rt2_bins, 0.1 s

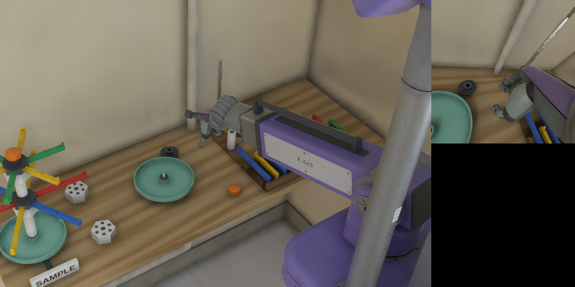R 683 33 95, 15 19 -97, 79 -61 0, 38, tips 15 21 122, 23 74 123, 7 74 123, -8 31 76, -17 31 66. Base. Camera -457 808 1297, 61 -44 -66, -56 -83 3

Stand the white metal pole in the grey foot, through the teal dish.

0 131 107 128 134 122 104 151 128 128 128 128 128 128 128 128 128 128 128 128 127 129 131 128 128 128
